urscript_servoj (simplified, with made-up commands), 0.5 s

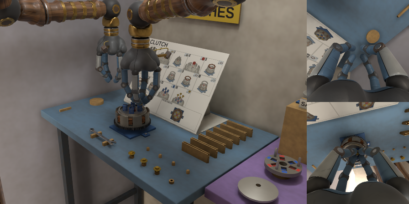R joints -25 68 -90 55 71 -78 -133, 540 364 936, -1 0 -100, -82 -57 1, 13, tips 0 -16 179, 16 0 179, 0 16 178, -16 0 179. L joints 78 55 -82 79 53 -90 -5, 614 643 933, 0 0 -100, -100 6 0, 26, tips 0 23 179, 23 0 179, 0 -23 179, -23 0 179. Torso joints 516. Base. Camera -71 -396 1307, 62 70 -36, 75 -66 1
right: servoj([-0.4335, 1.1823, -1.5646, 0.9536, 1.2475, -1.3552, -2.3284])
right: rq_move(238)
right: set_thumb([0.000, -0.016, 0.179])
right: set_index([0.016, 0.000, 0.179])
right: set_middle([0.000, 0.016, 0.178])
right: set_ring([-0.016, 0.000, 0.179])
left: servoj([1.3611, 0.9558, -1.4238, 1.3870, 0.9332, -1.5789, -0.0803])
left: rq_move(221)
left: set_thumb([0.000, 0.023, 0.179])
left: set_index([0.023, 0.000, 0.179])
left: set_middle([0.000, -0.023, 0.179])
left: set_ring([-0.023, 0.000, 0.179])
set_torso([0.516])
set_base([0.000, 0.000, 0.0000])

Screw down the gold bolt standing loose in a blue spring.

right: servoj([-0.4460, 1.1258, -1.4733, 0.9336, 1.1537, -1.3808, -2.4552])
right: set_middle([0.000, 0.017, 0.179])
left: servoj([1.3601, 0.9557, -1.4237, 1.3851, 0.9333, -1.5781, -0.0809])
left: rq_move(220)
left: set_thumb([0.000, 0.022, 0.179])
set_base([0.000, 0.000, -0.0005])
